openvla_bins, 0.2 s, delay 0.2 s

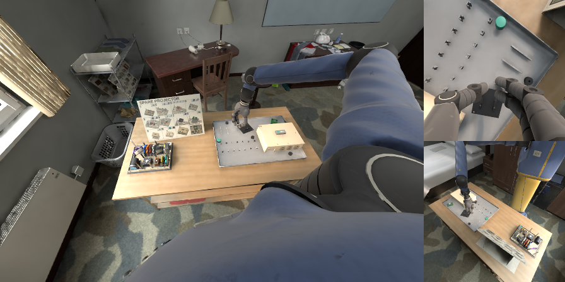R 191 -128 1035, -7 61 79, -60 -66 45, 12, tips 0 -24 177, 15 10 178, -15 12 177. Base. Head -26 53. Camera 1651, 0 -60 -80

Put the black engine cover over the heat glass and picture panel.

145 121 135 127 133 137 21 128 128 128 128 128 128 128 128 128 128 128 128 128 128
